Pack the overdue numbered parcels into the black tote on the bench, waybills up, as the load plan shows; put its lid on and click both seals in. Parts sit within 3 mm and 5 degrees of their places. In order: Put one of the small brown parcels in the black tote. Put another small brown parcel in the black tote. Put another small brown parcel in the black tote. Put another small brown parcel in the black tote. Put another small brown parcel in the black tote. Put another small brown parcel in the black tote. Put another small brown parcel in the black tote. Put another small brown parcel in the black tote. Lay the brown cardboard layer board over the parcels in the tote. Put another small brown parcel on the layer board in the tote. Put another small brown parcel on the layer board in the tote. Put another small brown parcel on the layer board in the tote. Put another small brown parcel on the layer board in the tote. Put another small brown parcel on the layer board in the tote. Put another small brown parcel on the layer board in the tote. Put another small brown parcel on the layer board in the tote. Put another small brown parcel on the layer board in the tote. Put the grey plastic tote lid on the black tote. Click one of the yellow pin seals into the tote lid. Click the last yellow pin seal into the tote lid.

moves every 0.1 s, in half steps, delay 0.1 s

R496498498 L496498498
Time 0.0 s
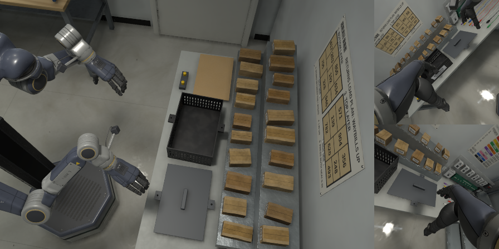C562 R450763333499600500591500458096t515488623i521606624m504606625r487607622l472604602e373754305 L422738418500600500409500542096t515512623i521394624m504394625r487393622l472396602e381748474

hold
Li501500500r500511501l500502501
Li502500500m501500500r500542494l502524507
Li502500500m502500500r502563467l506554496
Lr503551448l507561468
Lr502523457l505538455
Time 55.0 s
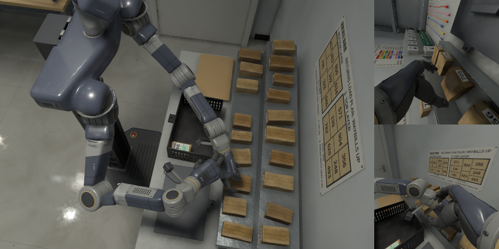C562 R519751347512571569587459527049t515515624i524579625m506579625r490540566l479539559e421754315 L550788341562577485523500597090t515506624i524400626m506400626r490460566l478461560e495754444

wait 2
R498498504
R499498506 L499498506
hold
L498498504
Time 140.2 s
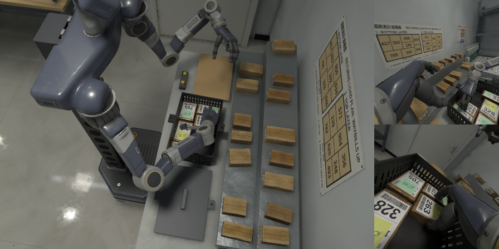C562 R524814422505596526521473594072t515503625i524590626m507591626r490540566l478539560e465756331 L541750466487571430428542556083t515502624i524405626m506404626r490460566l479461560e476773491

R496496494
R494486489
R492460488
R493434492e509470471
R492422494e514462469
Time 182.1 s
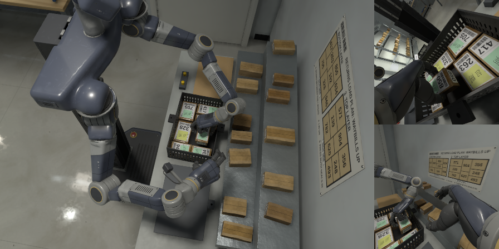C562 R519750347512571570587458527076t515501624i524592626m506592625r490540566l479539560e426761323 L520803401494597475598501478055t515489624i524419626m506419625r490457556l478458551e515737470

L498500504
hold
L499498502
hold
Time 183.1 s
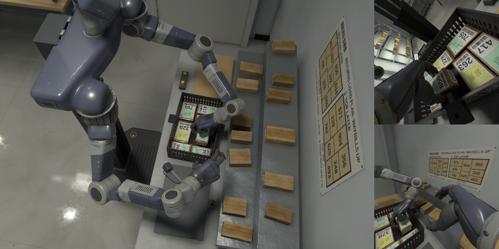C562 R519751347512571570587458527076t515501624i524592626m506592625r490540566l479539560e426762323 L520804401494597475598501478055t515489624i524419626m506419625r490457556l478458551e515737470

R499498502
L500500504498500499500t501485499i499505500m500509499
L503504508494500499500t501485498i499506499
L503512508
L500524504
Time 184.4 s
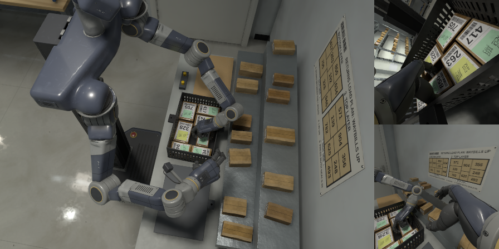C562 R519750347512571570587458527076t515501624i524592626m506592625r490540566l479539560e426762323 L521818402494596473598500478054t515489624i523419625m507419625r490457556l478458551e511743467

hold
Lt500488499i499504500m500507499
Lt500496500i500501500m500502500
Lt500501500i500499500m500499500
Lt500502500i500498500m500498500
L499502502t500503500i500497500m500497500
Lt500504500i500496500m500496500
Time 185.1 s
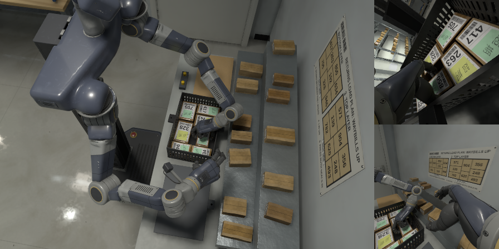C562 R519751347512571570587458527076t515501624i524592626m506592625r490540566l479539560e426762323 L521818402494596473598500478059t515491624i523417625m507417626r490457556l478458551e511743467

Lt500503500m500496500r500501502l501502502
Lr500502506l500501503
Lr500501504l500501504
Lr500501503l500501503
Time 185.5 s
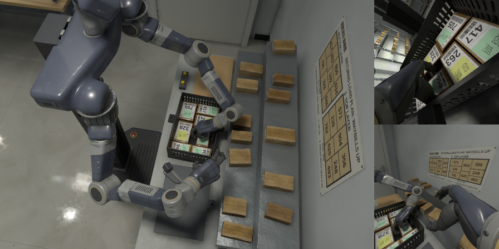C562 R519751347512571570587458527076t515501624i524592626m506592625r490540566l479539560e426762323 L521818402494596473598500478066t515494624i523414625m507413626r490459560l478459553e511743467

L498498504499500497500r500500502l501503504
L497496503497496488500t500499500l501502503
L494494504495492476500r500500502l501501503e507498549
L491492505495492472500r500500502
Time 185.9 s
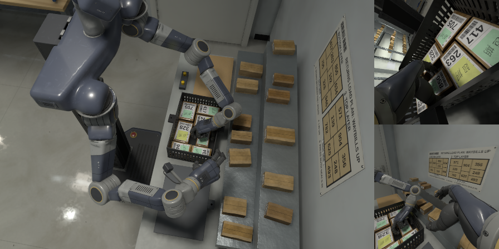C562 R519751347512571570587458527076t515501624i524592626m506592625r490540566l479539560e426762323 L521818402501596471598493480066t515494624i523414625m507413626r490459563l479462558e511744469

L489490504495492472500r500500502
L490492502494492473500r500500502l500499501
L492494503495494476500
L493496501497496483500
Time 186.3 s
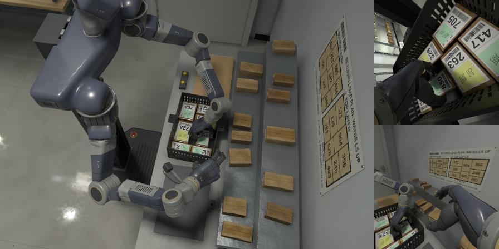C562 R519750347513571570587458527076t515501624i524592626m506592625r490540566l479539560e426762323 L520816402523592469595472487065t515494624i523414625m507413626r490459565l479461559e512743480

hold
L497500503
Lm499498499
hold
hold
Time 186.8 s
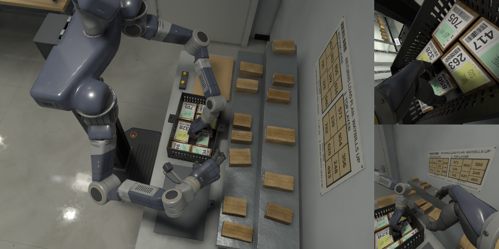C562 R519751347512571570587458527076t515501624i524592626m506592625r490540566l479539560e426762323 L520816402528591468594467488065t515494624i523414625m506414625r490459566l479461560e511743483

Lm500498500
Lt500497500i500503500m500501500
Lt500494500i500505500m500505500
Li501505500
Lt500495500i501505500m501505500
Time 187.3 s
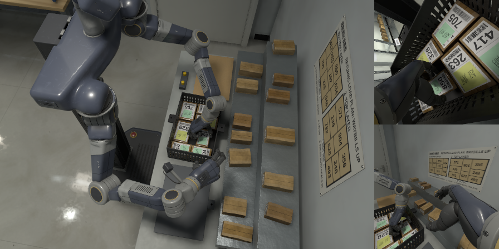C562 R519751347512571570587458527076t515501624i524592626m506592625r490540566l479539560e426762323 L520816402528591468594467488060t515491624i523416625m506415625r490459566l479461560e511743483

Lt500496500i500504500m501504500
Li500501500m500501500
Lt500493500i499502500m500502500r500500498l500500498
Lt501486498i499507499m500506499r500500497
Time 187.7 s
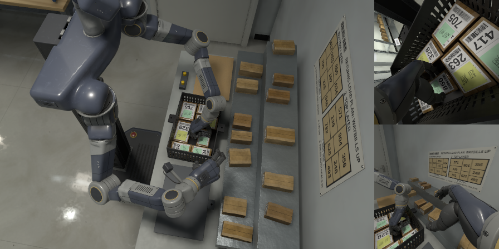C562 R519750347513571570587458527076t515501624i524592626m506592625r490540566l479539560e426762323 L519816402528591468594467488050t515486624i524420625m507420625r490459566l479461560e511743483

Lt501486498i499508499m500507499l501500497
Lt500505500i501500500m500500501r500500502l500500501
Li501496501r500500502
L504498500501500498500
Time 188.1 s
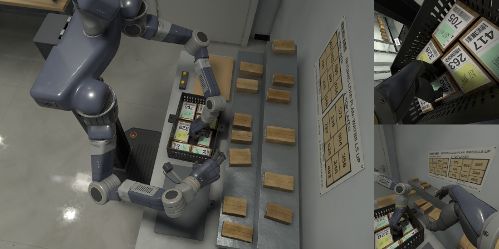C562 R519750347513571570587458527076t515501624i524592626m506592625r490540566l479539560e426761323 L520816402528591468594467488033t516474623i523426625m506425624r490459563l479461557e511743483

L512498499r500500501l500500501
L515500496
L515500496500498500500
L512498497
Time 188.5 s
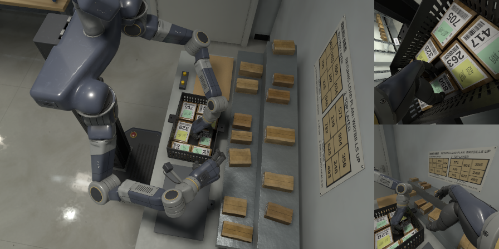C562 R519750347513571570587458527076t515501624i524592626m506592625r490540566l479539560e426761323 L522816402528591469593467488048t515484624i524421626m506421626r490459566l478461559e512743482

L509498500e507490494
L504500502e506492496
Le501498498
hold
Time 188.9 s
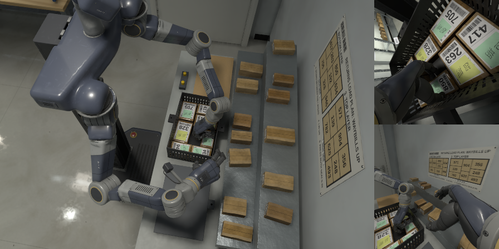C562 R519751347512571570587458527076t515501624i524592626m506592625r490540566l479539560e426762323 L524816401528591469594467488048t515484624i524421626m506421626r490459566l478461559e513742480

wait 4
L498500504
hold
hold
R500502509497498497500t500503500i500498500m500498500 L494494504
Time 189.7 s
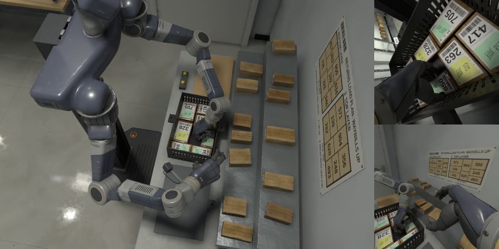C562 R519751347512571570587458527076t515501624i524592626m506592625r490540566l479539560e426762323 L524816401528591469594467488048t515484624i524421626m506422626r490459566l478461559e512742481

R506504516492494494500t500505500i500496500m500495500 L489484504
R514510524486490492500t500505500i500496500 L489456506
R519514531481488489500i500499500m500499500 L490430507
R524518539478486486500t500507500i500497500m500497500r500500498l500500498 L492418507
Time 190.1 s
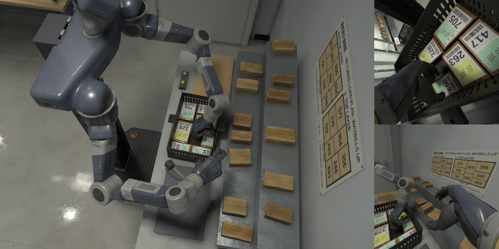C562 R522753351512575565583456535067t515506624i524588626m506588625r490540566l479539560e428761322 L522810402529591469594467488048t515484624i524421626m506422626r490459566l478461559e513740482

R528522545475484482500t500502500i500499500m500499500r500499500l500500499 L494416508e516462514
R529524548473482481500t500506500i500497500m500496500r500500499 L495420511499496502500e514464517
R530524546471482482500t500497500i500500499m500500499r500500501l501500501 L497428516499488508500e508474521
R530522546471482482500t500497500i500500499m500501500 L501442522498482514500
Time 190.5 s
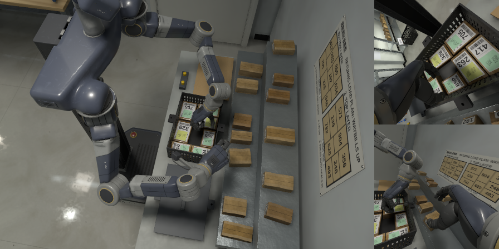C562 R528758359515584551572455553060t515511624i524586626m506586625r490540565l478539559e434761322 L521792404528591469594468491048t515484624i524421626m506422626r490459566l478461559e516733486

R527522547473482481500i500501500 L507458527497476516500
R527524547473482481500e533490495 L510472531495472520500
R527524547473482481500e536486494 L510478531495470522500
R528524545471482481500 L509480533495470522500
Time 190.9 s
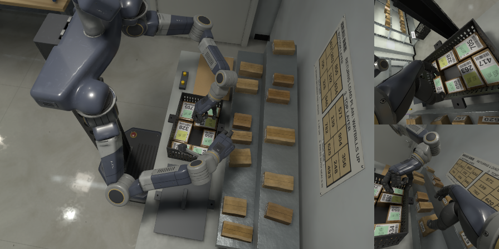C562 R535764369521591535557459572065t515507624i524587625m506587625r490540566l479539560e441759321 L523784410521593471598481510048t515484624i524421626m506422626r490459566l478461559e515732494

R528526545472482483500 L509482533495470522500
R528526545472482483500 L509482533495468522500
R528524545473482481500 L510480531495468522500
R525524546473482481500 L509480533495470520500e480508535
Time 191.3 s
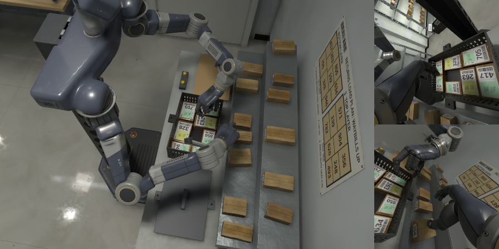C562 R542770378529594519541470586065t515507624i524587625m506587625r490540566l479539560e450756321 L525780416512595471594498533048t515484624i524421626m506422626r490459566l478461559e510736502

R525526546473482481500 L511482534495470520500e480506535
R528526545471482481500 L509482533495470522500e477510531
R526526545473482481500 L510480531495468522500e475512531
R528530541475484482500 L509480533495468522500
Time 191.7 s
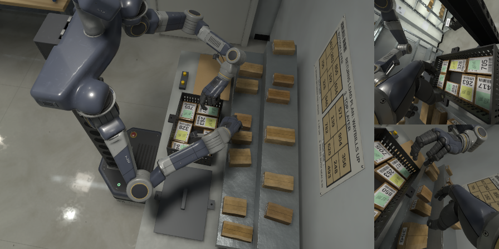C562 R549776387541591505525484596065t515507624i524587625m506587625r490540566l479539560e459754323 L527776423504595469583514554048t515484624i524421626m506422626r490459566l478461559e505738510

R529536537476484485500 L509482533495470522500
R533544530480486487500 L509482533495470522500
R535548520485490489500 L510482531495470522500
R520532509 L510480531495470520500
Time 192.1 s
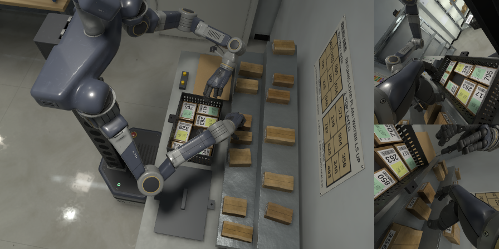C562 R557785394550586495513498599065t515507624i524587625m506587625r490540566l479539560e467752327 L530772431496594465564529571048t515484624i524421626m506422626r490459566l478461559e499741516

R504510502e506496501 L508480530495470520500e473506525
L508480532495468522500e471506526
R496498498 L508482532495468522500
L508482532495470522500
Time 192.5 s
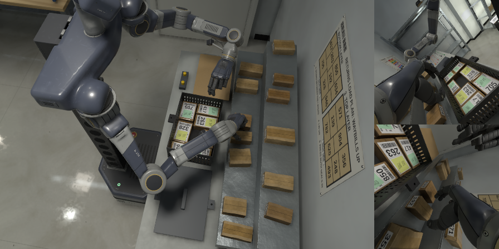C562 R558787395551586494511500599065t515507624i524587625m506587625r490540566l479539560e469751329 L532767437489591460540541582048t515484624i524421626m506422626r490459566l478461559e492744522

R498498499498500499500 L509482533496470523500
L509482533495470522500
L508480532495470520500
L508480530495470520500e469502519
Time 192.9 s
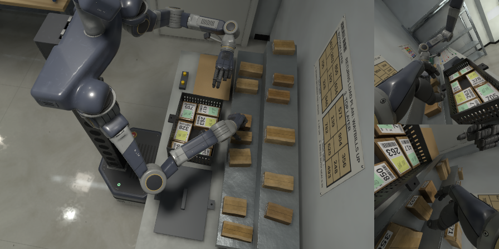C562 R559787395552585493511501599065t515507624i524587625m506587625r490540566l479539560e469751329 L534763444485587453513549586048t515484624i524421626m506422626r490459566l478461559e484746526

L508482530495468522500e469500519
L508482532495468522500
L508482532495470522500
L509482533495470522500
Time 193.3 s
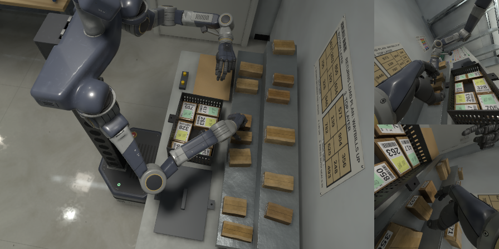C562 R558787395552585493511501599065t515507624i524587625m506587625r490540566l479539560e469751329 L536759451483582446484552584048t515484624i524421626m506422626r490459566l478461559e476747530

L508482532495470522500
L508482532495470520500
L506482531497470521500e468494517
L506480531496470523500e468490517
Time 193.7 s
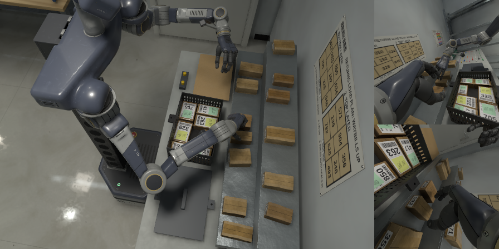C562 R558787395552585493511501599065t515507624i524587625m506587625r490540566l479539560e469751329 L539755458483577438457551575048t515484624i524421626m506422626r490459566l478461559e469749533

L508480532495468522500e467494514
R498500499 L507482529495470520500e470496513
L506484527496474518500e475494511
L503490517497484512500e486494507
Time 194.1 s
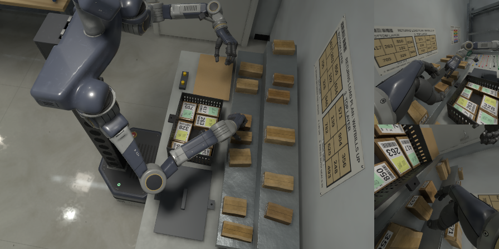C562 R558788395552585493511501599065t515507624i524587625m506587625r490540566l479539560e469751329 L540751465486572432434544561048t515484624i524421626m506422626r490459566l478461559e461747536

L499494506498492505500
hold
hold
hold
hold
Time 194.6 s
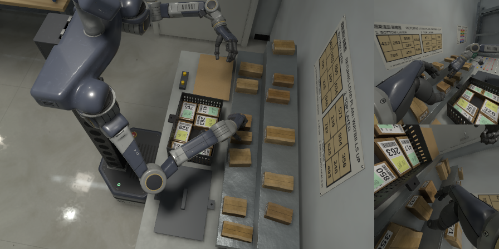C562 R559788395552585493511501599065t515507624i524587625m506587625r490540566l479539560e469751329 L541750467487571430429542556048t515484624i524421626m506422626r490459566l478461559e459747537

hold
R497498497 L497500497
hold
L495498496
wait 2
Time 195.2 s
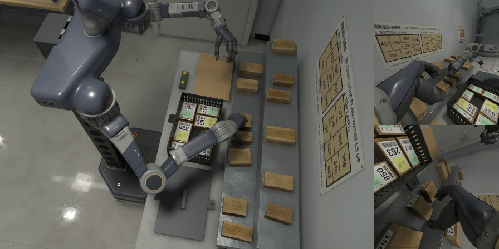C562 R559787395552585493511501599065t515507624i524587625m506587625r490540566l479539560e469751329 L541750466487571430429542556048t515484624i524421626m506422626r490459566l478461559e459747537

R503524497503502499500
R510550498
R512556499
R510544498
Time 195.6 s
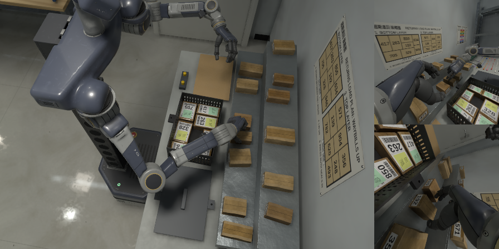C562 R560794395552585494512500599065t515507624i524587625m506587625r490540566l479539560e468753330 L541750466487571430429542556048t515484624i524421626m506422626r490459566l478461559e458747537

R505530498
R503516499
R501508498
R499504497
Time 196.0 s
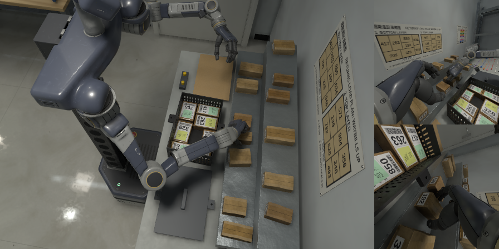C562 R562801395552585494512500599065t515507624i524587625m506587625r490540566l479539560e468755333 L541750466487571430429542556048t515484624i524421626m506422626r490459566l478461559e458747537

hold
hold
Rt500505500i500495500m500496500
Rt500512500i500488500m500488500
Rt500512500i500488500m500488500
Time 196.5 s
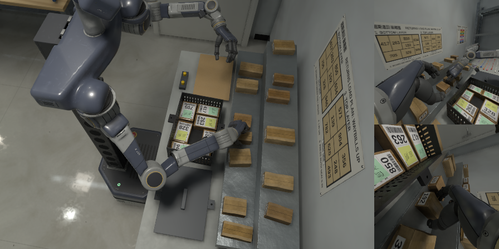C562 R562801394552585494512500599060t515509624i524584625m506585625r490540566l479539560e468756333 L541750466487571430429542556048t515484624i524421626m506422626r490459566l478461559e458747537

Rt500511500i500490500m500489500
Rt500503500i500499500m500500499
Rt501509499i499498500m500499499r500500497l500500498
Rt502515497i499496499m500496498l500500497
Rt501513498r500500497l501500497
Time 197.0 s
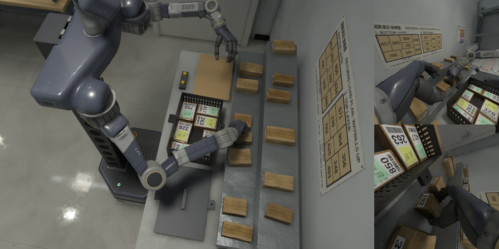C562 R562801394552585494512500599047t515516625i524577626m507578625r490540566l479539559e468756333 L541750466487571430429542556048t515484624i524421626m506422626r490459566l478461559e458747537

Rt501514497i500490498m499491498r500500497l501500497
Rt500513498r500500497
Rr500500497l500500498
Rt501515498i499492499r500500497l500500498
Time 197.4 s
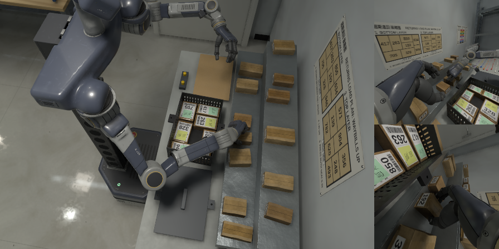C562 R562801394552585494512500599045t515517624i524576625m506577625r490540561l479539555e468756333 L541750466487571430429542556048t515484624i524421626m506422626r490459566l478461559e458747537

hold
R498496499r500501497l500501498 L499498497t500504501i500497500m500496500
R496484500 L498496490498498499500t500512501i500488500m500488500
R491466500 L499494482497494501500t500514500i500486500m500486500
R484446502505502502500r499501499l500501499e501484483 L499494478496492500500
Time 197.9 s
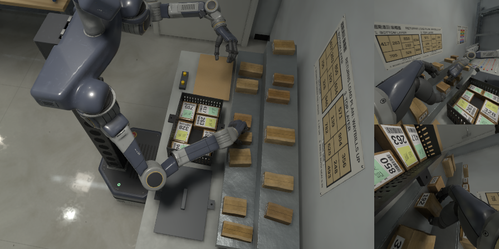C562 R562800395552585494512499599045t515517624i524576625m506577625r491541557l479540552e468755333 L541750465488570430428543555057t515489625i524417626m507417626r490459566l478461559e459747537

R477434503510504507500 L497494477496492500500
R479440504517504510500 L497496477496494500500
R486454502523504512500t500515497r500502499l500501499 L499496478496494500500
R492468503528504517500 L501494478496492500500
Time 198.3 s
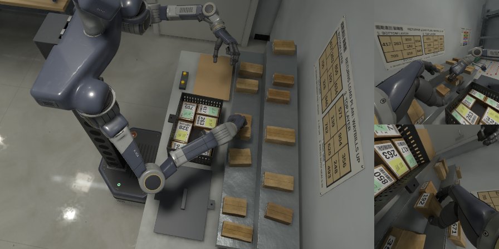C562 R558788395548588499515493599045t515517624i524576625m506577625r490541557l478541552e467753329 L541749461491568427425544550077t515499624i524407626m507407626r490459566l478461559e458749535

R497474503529506518500 L501494478496492500500
R497476503531506518500 L498496479496494500500e498502499
R495476502531506518500 L496496479496494500500
R494476504531506518500 L498494479496492500500
